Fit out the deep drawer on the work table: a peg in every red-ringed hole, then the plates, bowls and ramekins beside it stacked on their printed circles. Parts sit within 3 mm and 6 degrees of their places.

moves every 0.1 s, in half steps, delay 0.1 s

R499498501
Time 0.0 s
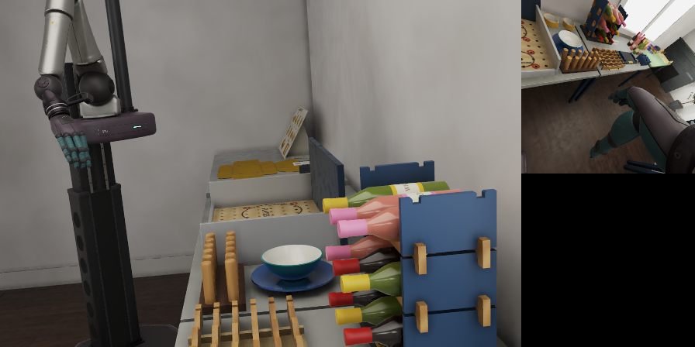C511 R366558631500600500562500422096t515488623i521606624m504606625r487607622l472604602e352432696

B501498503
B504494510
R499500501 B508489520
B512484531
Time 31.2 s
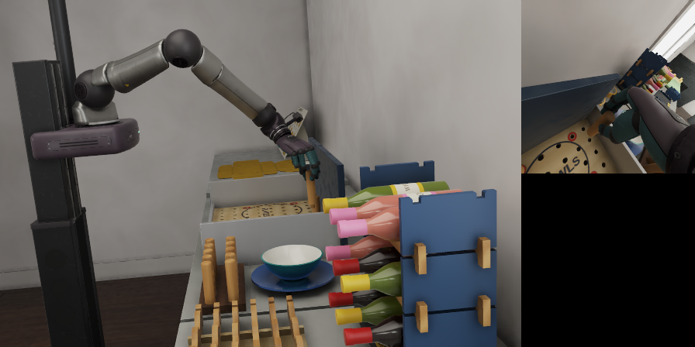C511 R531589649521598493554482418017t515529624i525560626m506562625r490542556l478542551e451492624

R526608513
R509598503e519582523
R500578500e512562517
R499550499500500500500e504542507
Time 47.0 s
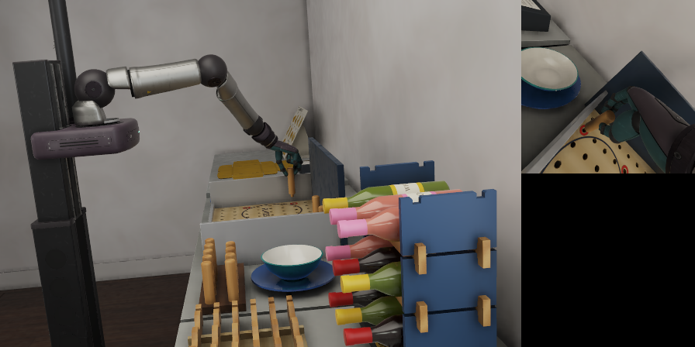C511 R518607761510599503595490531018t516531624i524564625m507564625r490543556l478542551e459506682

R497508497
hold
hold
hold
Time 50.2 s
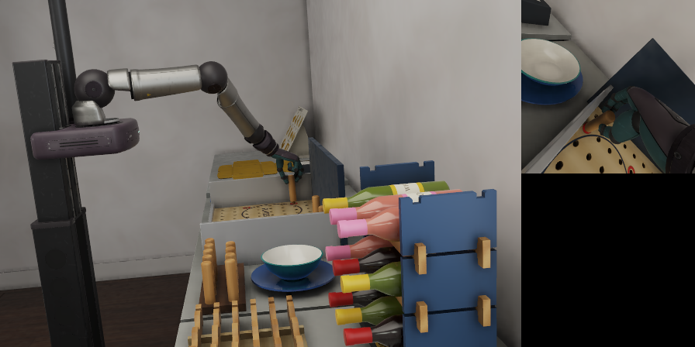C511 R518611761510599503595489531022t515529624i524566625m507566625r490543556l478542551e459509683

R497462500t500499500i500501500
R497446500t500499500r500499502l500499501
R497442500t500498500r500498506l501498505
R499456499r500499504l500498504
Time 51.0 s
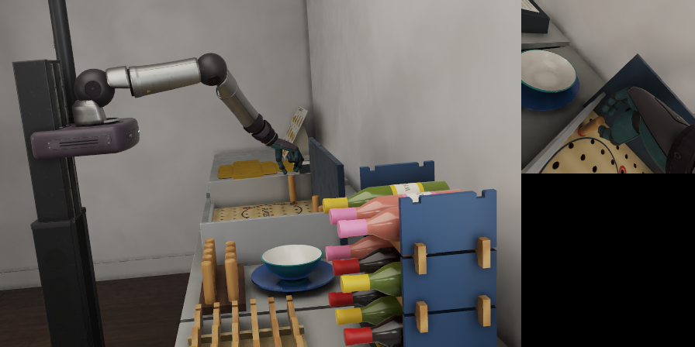C511 R518601761510599503595489530027t515526624i524568625m507568625r490540566l479539559e460502680

Rr500500501
R499498499499500501500t500504500i500496500m499495500
R499498499499500504500
R499498499499500507500t500504500i500496500
R497500497499500507500t500504500i500496500m500496500
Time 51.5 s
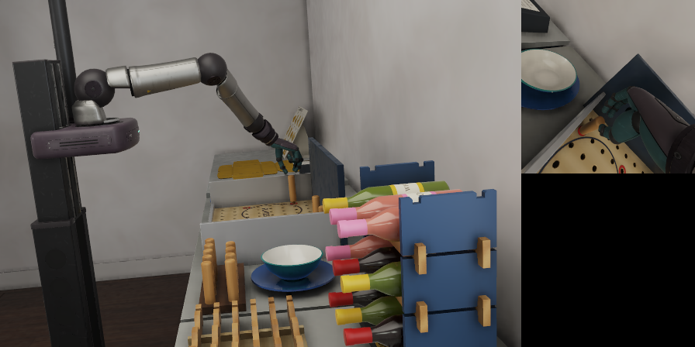C511 R518601761508600502595491531020t515530624i524564625m506564625r490540566l478539559e460502681

R498502496499500507500i500496500m500496500
R498502496499500507500t500503500i500496500m500496500
R499502499499500507500t500504500i500496500m500495500
R499502499497500506500i500496500m500496500
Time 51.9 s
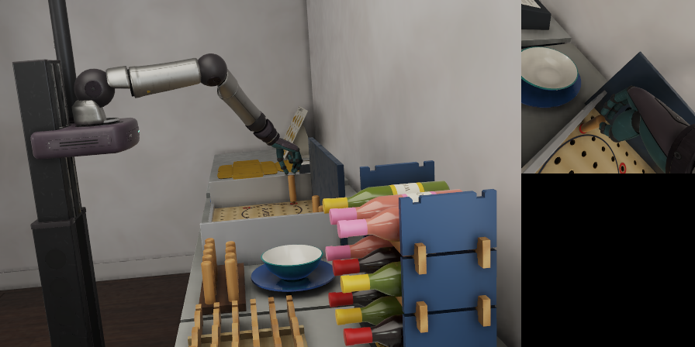C511 R518602761504600501595496531009t516534624i524559625m506558625r490540566l478539559e460503681

R499506499499500504500t499504500i500495500m500495500
R499510499t499504500i500495500m500495500
R498518496t500504500i500495500m500495500
R501522496t500504500i499495500m500496500
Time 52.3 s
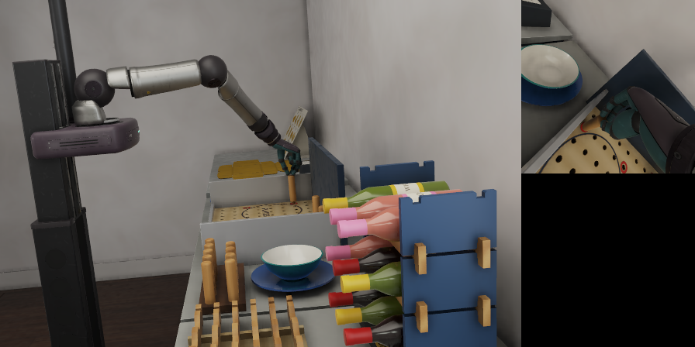C511 R518603761502600501595498531000t515538624i524554625m506552625r490540566l478539559e460505681

R501530493t500504500
R500542494t500503499i499499499m500501500
R498544496t501507497i499497498m500500499r500500499l501500499
R496536499r500500497l501501498
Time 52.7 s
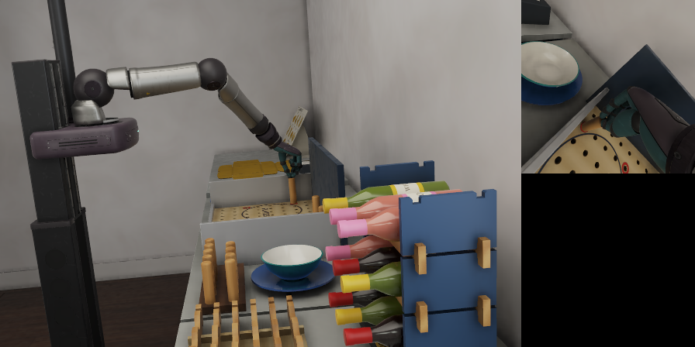C511 R519606761503600501595497531000t514539624i524554626m506550623r490540565l479539559e459507682

R494532495m500499500l501500497
Rr500500497l500500498
R496530493
Rr500501498l500501499
hold
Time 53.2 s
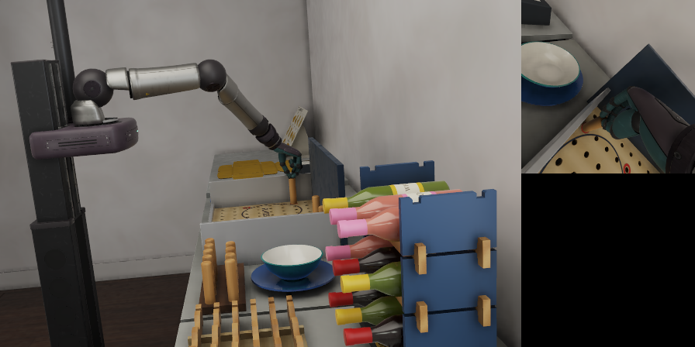C511 R519606761503600501595497531000t514539623i524554626m506549623r490541561l479540555e459507682

hold
R496498493t502504499i499498499m500502501
R493470490t502496500i500505500m501510502r500500502l500500501
R488458472499504501500t501486501i500514500m500513501r500499504l500500502
R477456448500508500500t500482501i500514500m500519501r500499505
R465468418500512497500i500512500m500514501r500499503l500500502e505450433
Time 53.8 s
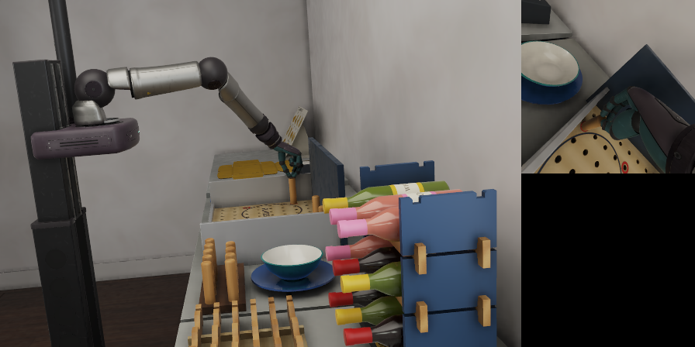C511 R518602758502600501596498529020t515529624i524565625m506563624r490540565l479540557e460502679

R456482395500516497500
R452490381500518497500i500503500
R448492374501520499500l500499502
R446494370500520500500e493462408
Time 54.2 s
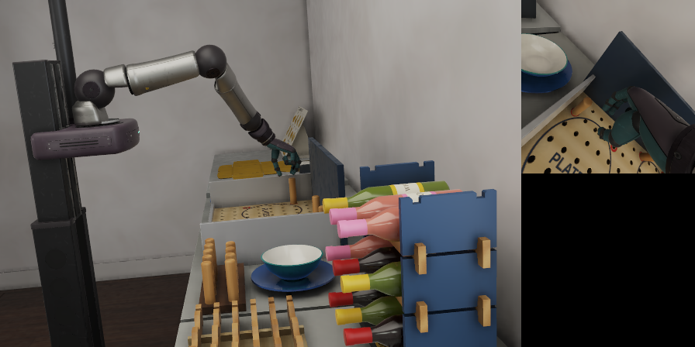C511 R512600743504600501598496521034t515522624i524571625m506571625r490540566l479540558e460494666

R445496369500520500500
R445498366500520500500
R445498366500520497500
R443500365500520497500e477476407
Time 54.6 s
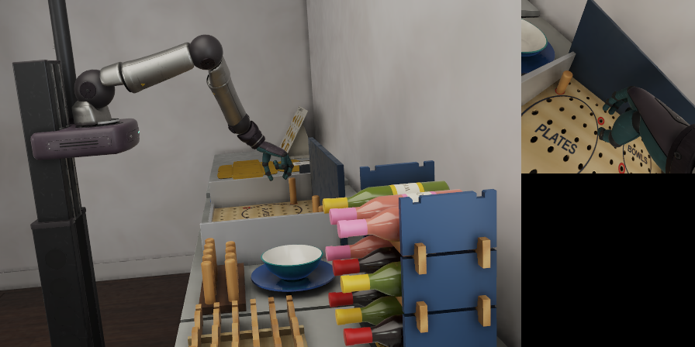C511 R504599721504600500599496510034t515522624i524571625m506571625r490540566l478539560e458488651

R442500363500520497500e473478403
R443500362500522500500e469482402
R443498362500522500500e463482405
R443498362499522499500e459482407
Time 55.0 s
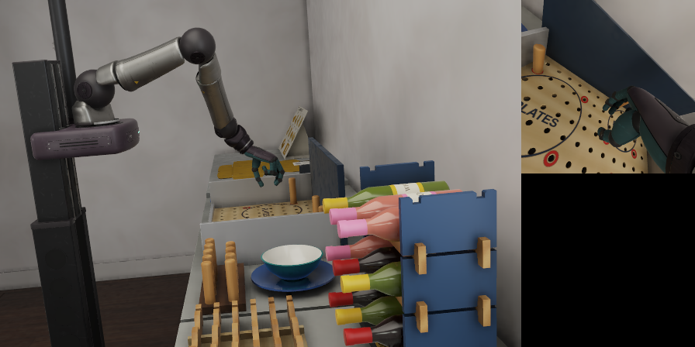C511 R495599699506600500600494498034t515522624i524571625m506571625r490540566l478539560e453485635

R442498363499520499500e453484410
R442500363499520499500e448484410
R442500363500522497500e443484411
R443500362500522497500e436484413
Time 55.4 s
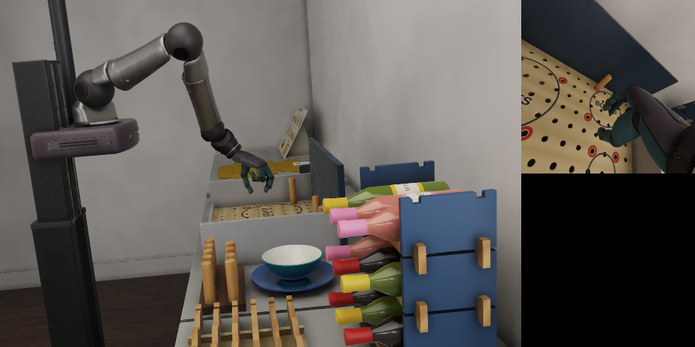C511 R485599674507600499599493485034t515522624i524571625m506571625r490540566l478539560e445482620

R443498362500522497500e431484416
R443500365499522499500e427484417
R443500365499520499500e421482423
R443500365499520499500e414482425
